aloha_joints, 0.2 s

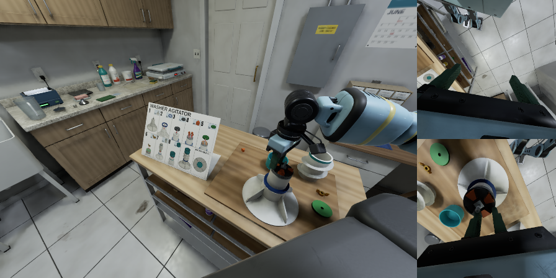R joints 111 73 -92 123 96 -95 31, 362 -345 208, 0 0 -100, -33 95 0, 24. L joints 12 123 43 127 -37 98 -126, 227 286 424, 0 0 -100, 0 100 0, 110. Torso joints 504. Base. Head -17 37. Camera 115 -26 563, 76 -24 -60, -30 -96 0
[0.211, 2.152, 0.747, 2.212, -0.647, 1.708, -2.202, 1.00, 1.941, 1.267, -1.611, 2.141, 1.682, -1.653, 0.546, 0.22, 0.504, 0.000, 0.000, 0.000, -0.301, 0.649]

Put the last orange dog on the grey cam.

[0.210, 2.151, 0.747, 2.212, -0.648, 1.708, -2.203, 1.00, 1.971, 1.249, -1.579, 2.112, 1.722, -1.701, 0.541, 0.22, 0.504, 0.000, 0.000, 0.000, -0.300, 0.649]
